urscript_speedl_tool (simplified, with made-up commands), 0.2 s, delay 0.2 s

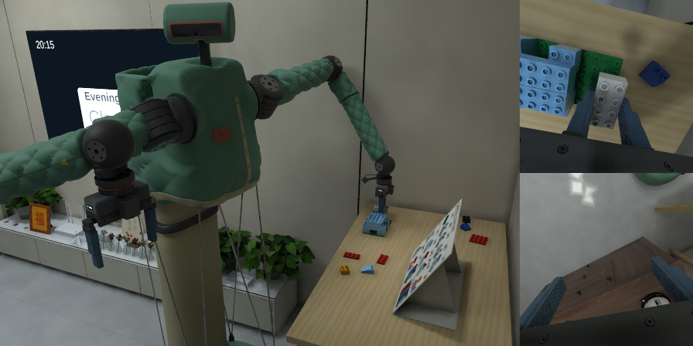R -275 432 760, 0 100 0, 65 0 76, 110. L 525 898 1867, -1 100 0, 46 0 89, 30. Base. Camera 970, -1 35 94, 100 4 0

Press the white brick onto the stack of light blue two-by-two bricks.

right: speedl(in_tool([0.000, 0.000, 0.000, 0.00, 0.00, 0.00]), a=5)
right: rq_move(0)
left: speedl(in_tool([0.002, 0.003, 0.018, 0.00, 0.00, 0.00]), a=5)
left: rq_move(206)
set_base([0.000, 0.000, 0.00])
